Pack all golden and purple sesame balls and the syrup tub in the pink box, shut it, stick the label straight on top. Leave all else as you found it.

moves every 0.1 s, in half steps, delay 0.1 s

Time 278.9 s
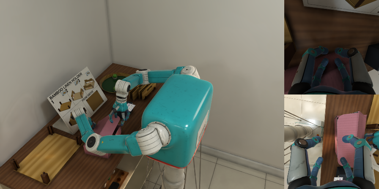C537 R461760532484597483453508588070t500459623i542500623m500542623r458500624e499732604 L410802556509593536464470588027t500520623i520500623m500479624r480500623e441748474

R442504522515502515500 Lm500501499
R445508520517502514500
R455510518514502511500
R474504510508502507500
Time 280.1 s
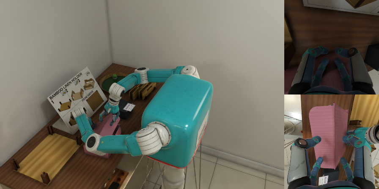C537 R446765538468595497454487588070t500459623i542500623m500542623r458500624e497729602 L410802556509593536464470588026t500520623i520500623m500480623r481500624e442748474

R506524499506498513500
R506518499506498517500
R506512499508500523500
R506510499509500529500
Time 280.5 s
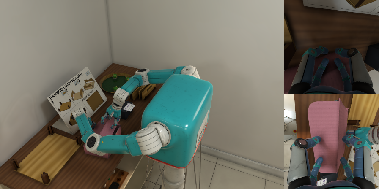C537 R447770538458591501454478586070t500459623i542500623m500542623r458500624e499732603 L410802556509593536464470588026t500520623i520500623m500480623r481500623e442748474

R504510498510500533500e506506508 Lr498500501
R504508498508500533500
R504506498508500532500r499500499
R504508498507500525500r500500499
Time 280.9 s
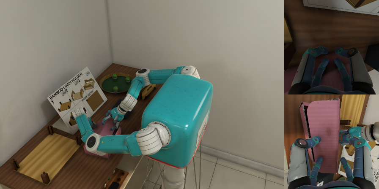C537 R447772538440580506461464585070t500459623i542500623m500542623r458500624e500734605 L410802556509593536464470588026t500520623i520500623m500480623r481500623e442748474

R500512500506500519500
R494520501504500514500
R492524501 Lr498500501
R490524502499500498500r500500501
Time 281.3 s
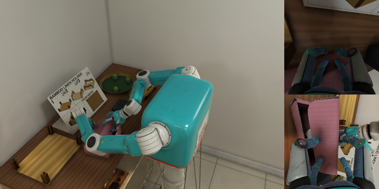C537 R447775538429570509467455583070t500459623i542500623m500542623r458500622e501737604 L410802556509593536464470588026t500520623i520500623m500480623r481500623e442748474

R488520503498500490500
R488516503494498483500e499496503
R486516504493498479500e499494503 Lr498500500
R486516504492500477500e497496499
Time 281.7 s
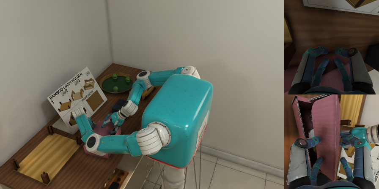C537 R444780539435576507463460584070t500459623i542500623m500542623r458500623e501738604 L410802556509593536464470588026t500520623i520500623m500480623r481500623e441748474

R488512503494500481500
R492508501496500486500
hold
hold
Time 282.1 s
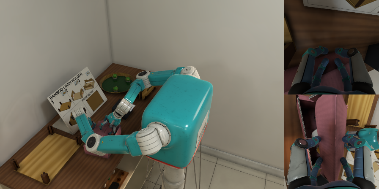C537 R442783539446584505459468585070t500459623i542500623m500542623r457500623e501738604 L410802556509593536464470588026t500520623i520500623m500480623r481500623e441748474

R500498500r502500500
Rr503500500
R500500500 Lr497500501
R506508499501500502500
R512518497502500504500r504500500
R515524495
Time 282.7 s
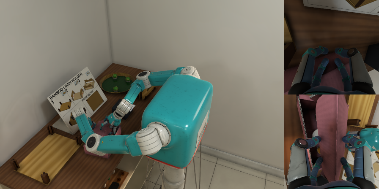C537 R443784539445584505459468585071t500459623i542500623m500542623r458500623e501738604 L410802556509593536464470588026t500520623i520500623m500480623r480500623e441748474

R515526495500500500500m500499501
R512522497497500493500m500498501
R510520498495500485500r504500500 Lr498500501
R512516497493500479500
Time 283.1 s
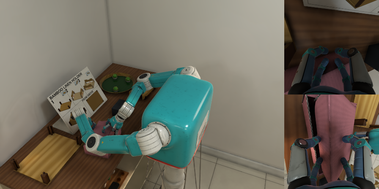C537 R446790538448585504458470586071t500459623i542500623m500543623r457500623e502742603 L410802556509593536464470588026t500520623i520500623m500480623r480500623e441748474

R514512496490500474500e498498496
R515508495490500467500m500496500e496492495
R515504493489500466500r504500499
R511506495490500463500r499500500
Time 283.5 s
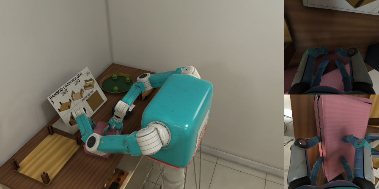C537 R449793538466594499454484587071t500459623i542500623m500543624r461500623e502741602 L410802556509593536464470588026t500520623i520500623m500480623r479500624e442748474

R505508498491500465500m500496500 Lr501500500
R502508499491500469500r497500500
R502510499490500474500m500497500
R502510499493500479500 Lr501500499
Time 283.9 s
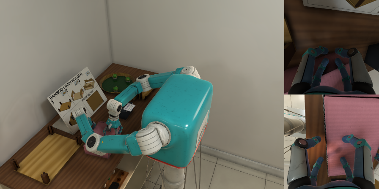C537 R450795537490599493452502588069t500459623i542500623m500541623r459500623e500741599 L410802556509593536464470588026t500520623i520500623m500480623r479500624e442748474

R502508499495500485500
R501502497497500493500
R504502498
Rm500499500
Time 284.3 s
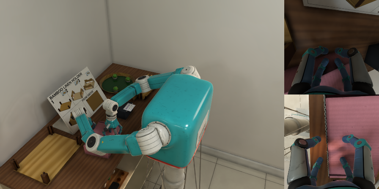C537 R450796537499599490452508587069t500459623i542500623m500541623r458500623e500742597 L410802556509593536464470588026t500520623i520500623m500480623r480500623e442748474

hold
R502500499
R502482499 L498492501
R504460498m500499501 L494484501
R508442499m500501501 L492464501
R514438496500500500500m500501500 L494446501e492486501
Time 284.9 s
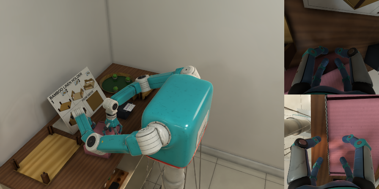C537 R451792537499599489452509587068t500459623i542500623m500540623r458500623e499740597 L409801556509593536464470588026t500520623i520500623m500480623r480500623e441747475

R517440494m500501500 L498432501
R519448494 L502430499
R515458495e494478507 L502436499
R514468496 L502452499
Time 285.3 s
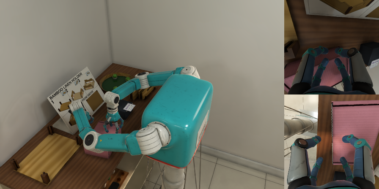C537 R454780536499599489452509587069t500459623i542500623m500541623r458500623e498736599 L408788556509593536464469588026t500520623i520500623m500480623r480500623e439743474

R507482497 L502472499
R504492498
L502496499
hold
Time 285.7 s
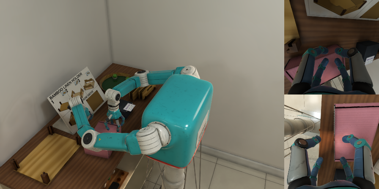C537 R455776536499599489452509587069t500459623i542500623m500541623r458500623e497733600 L408782556509593536464470588026t500520623i520500623m500480623r480500623e437741474

R503498501500498500500t500504500i496500500m500496500r504500500 Lt500504500i504500500m500495500r495500500
R502502505502492504500t500512500i488500500m500488500r512500500 L504494489498500501500t500513500i513500500m500487500r487500500
R501506513503482507500t500512500i488500500m500488500r512500500 L508492479t500520500i521500500m500480500r480500500
R502508519507474510500t500512500i488500500m500487500r512500500 L512488468498500501500t500524500i526500500m500475500r475500500
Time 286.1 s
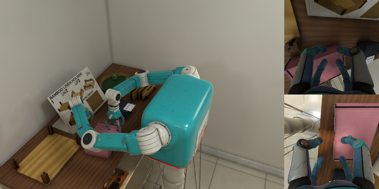C537 R455777537498599490449507585055t500466623i535500623m500535624r465500623e498733601 L408782555509593535464470588042t500528623i527500623m500473623r473500623e437741473

R503508521508468512500t500501499i496500499m500497499r503500499 L514486463496502500500t500520500i521500500m500479500r479500500
R504508523508466514500t500509497i486500496m500486496r513500496 L512484459m500486500
R504510524510466513500t500504500i496500500m500496500r503500500 L512486459496500500500
R504510523510464513500t500503501i497500501m500497501r503500501 L512484459
